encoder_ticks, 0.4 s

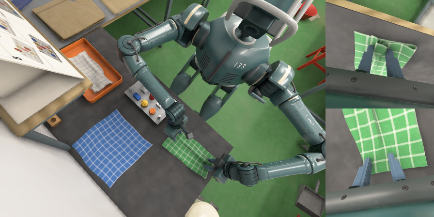R joints 92 20 -99 101 -87 61 -7, 418 46 17, 2 34 -94, 100 -5 1, 34. L joints 105 63 -115 107 -70 64 -55, 433 243 19, -1 -34 -94, 100 -3 1, 26. Torso joints 254. Base. Camera 672 -6 800, -37 -10 -92, -60 78 16
3099,2273,917,3199,1053,2745,1972,34,3241,2763,739,3266,1249,2778,1419,26,254,0,0,2048

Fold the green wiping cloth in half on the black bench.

3096,2271,915,3199,1052,2745,1972,35,3235,2761,737,3264,1246,2772,1417,16,254,0,0,2048
